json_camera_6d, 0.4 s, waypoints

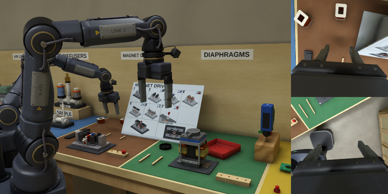R 30 12 888, 4 98 20, 62 13 -77, 110. L -188 84 1598, 15 90 42, 89 6 -45, 61. Base. Camera 499, -4 -98 -20
{"right": {"position": [0.030, 0.012, 0.888], "rotation": [0.782, -0.155, 0.604, 0.622, 0.129, -0.772], "gripper": 0.110}, "left": {"position": [-0.188, 0.084, 1.598], "rotation": [0.430, -0.441, 0.788, 0.890, 0.063, -0.451], "gripper": 0.061}, "base": [0.000, 0.000, 0.000]}

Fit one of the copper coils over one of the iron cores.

{"right": {"position": [0.030, 0.013, 0.888], "rotation": [0.782, -0.153, 0.604, 0.622, 0.129, -0.772], "gripper": 0.110}, "left": {"position": [-0.140, 0.074, 1.701], "rotation": [0.400, -0.515, 0.758, 0.897, 0.050, -0.440], "gripper": 0.066}, "base": [0.000, 0.000, 0.000]}
